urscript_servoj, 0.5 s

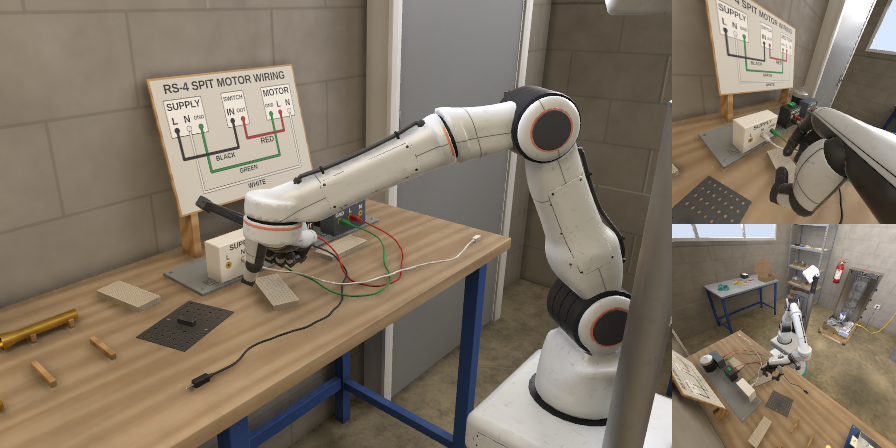R joints -51 17 95 -86 95 111, 586 307 930, 47 -2 -88, 40 -88 23, 10, tips 24 44 155, 25 89 156, 9 61 105, -14 57 94, -30 55 85. Torso joints 327. Base. Camera -216 930 1407, 64 -68 -36, -73 -68 -1
servoj([-0.8958, 0.2983, 1.6666, -1.4944, 1.6619, 1.9451])
rq_move(237)
set_thumb([0.024, 0.044, 0.155])
set_index([0.025, 0.089, 0.156])
set_middle([0.009, 0.061, 0.105])
set_ring([-0.014, 0.057, 0.094])
set_little([-0.030, 0.055, 0.085])
set_torso([0.327])
set_base([0.000, 0.000, 0.0000])

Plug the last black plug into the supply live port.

servoj([-0.9333, 0.1326, 1.8439, -1.3705, 1.2917, 1.9284])
set_index([0.024, 0.089, 0.157])
set_middle([0.009, 0.062, 0.105])
